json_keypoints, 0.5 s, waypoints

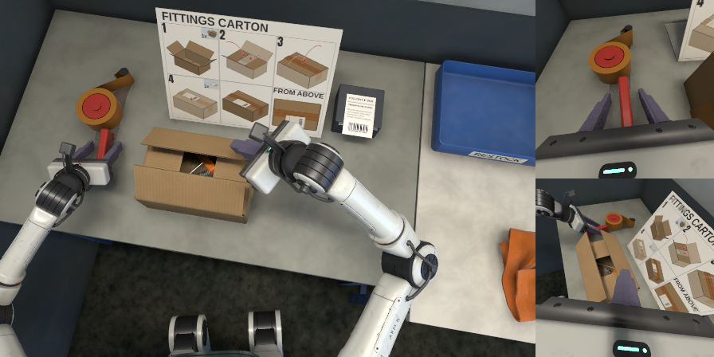R 554 -102 245, 44 51 -74, 75 -66 0, 0. L 656 265 28, 70 -5 -71, -8 -100 0, 64. Base. Camera 268 -148 995, 27 -1 -96, -6 -100 0
{"right": {"points": [500.5, -163.1, 333.7, 546.0, -95.8, 244.8, 561.0, -109.0, 244.8]}, "left": {"points": [572.0, 271.7, 112.9, 652.9, 223.5, 27.5, 659.5, 307.1, 27.6]}, "base": [0.0, 0.0, 0.000]}

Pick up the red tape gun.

{"right": {"points": [500.5, -163.1, 333.8, 545.9, -95.8, 244.9, 561.0, -109.0, 244.9]}, "left": {"points": [575.0, 271.6, 106.1, 658.6, 255.2, 21.0, 660.1, 275.2, 21.0]}, "base": [0.1, -0.1, 0.000]}
